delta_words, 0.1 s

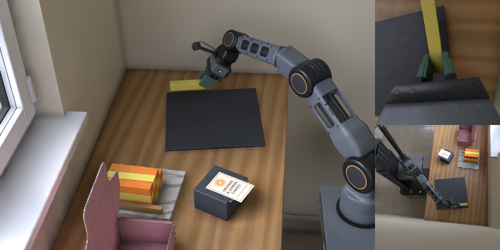R -6 1225 1813, -59 81 -1, -2 0 100, 24. Camera 1292, -3 61 79, 100 6 0

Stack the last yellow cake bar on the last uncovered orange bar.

R right 6 up 13 tipaway 0 close 1
